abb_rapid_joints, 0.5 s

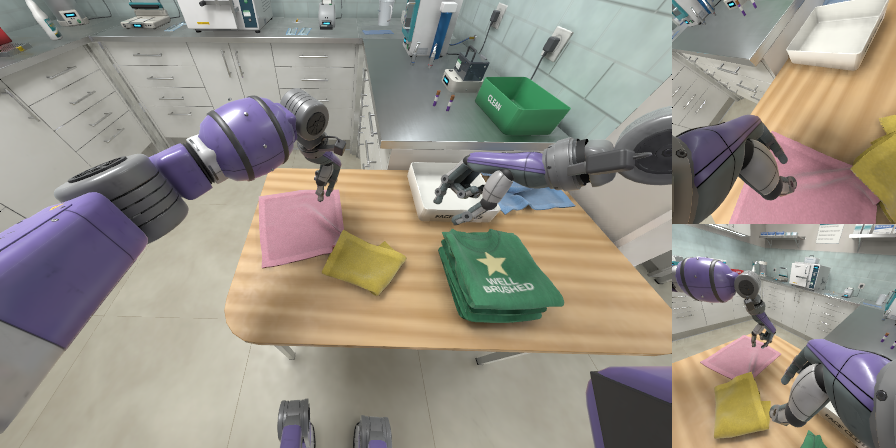R joints -37 97 58 125 100 -39 22, 429 -201 1016, -13 41 -90, 93 38 4, 20, tips 15 22 124, 15 72 126, 6 44 74, -10 40 66. L joints 97 17 -74 69 64 -77 20, 589 29 894, -30 17 -94, -82 46 34, 11, tips 15 -28 124, 15 -66 125, 6 -43 74, -10 -40 66. Torso joints 433. Base. Head 0 52. Camera 162 0 1308, 62 0 -78, 0 -100 0
T_ROB_R: MoveAbsJ [-36.8,97.2,57.9,125.1,100.2,-39.3,22.0], vmax, fine, tool0;
T_ROB_R: g_MoveTo 20.3;
T_ROB_R: Set_thumb [14.9,22.4,124.4];
T_ROB_R: Set_index [15.5,71.5,125.6];
T_ROB_R: Set_middle [6.2,43.7,74.4];
T_ROB_R: Set_ring [-10.2,40.0,66.3];
T_ROB_L: MoveAbsJ [97.2,16.7,-73.5,68.7,63.6,-77.3,19.8], vmax, fine, tool0;
T_ROB_L: g_MoveTo 11.1;
T_ROB_L: Set_thumb [15.1,-28.4,124.0];
T_ROB_L: Set_index [15.1,-65.8,125.4];
T_ROB_L: Set_middle [6.2,-43.2,74.2];
T_ROB_L: Set_ring [-10.1,-39.9,65.6];
Set_torso [432.5];
Set_base [0.0,0.0,0.0];
Set_head [-0.1,51.7];

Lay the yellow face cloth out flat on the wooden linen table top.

T_ROB_R: MoveAbsJ [-36.7,97.4,57.9,125.3,99.8,-39.3,22.6], vmax, fine, tool0;
T_ROB_R: Set_thumb [14.8,22.5,124.4];
T_ROB_R: Set_index [15.3,70.9,125.5];
T_ROB_R: Set_middle [6.1,43.8,74.2];
T_ROB_R: Set_ring [-10.1,40.0,65.6];
T_ROB_L: MoveAbsJ [97.1,17.0,-73.4,69.0,63.6,-77.3,19.8], vmax, fine, tool0;
T_ROB_L: Set_thumb [15.0,-27.9,124.4];
T_ROB_L: Set_index [14.6,-66.2,125.3];
T_ROB_L: Set_middle [6.3,-43.2,73.4];
T_ROB_L: Set_ring [-10.1,-40.4,65.2];
Set_base [-5.0,-66.7,0.1];
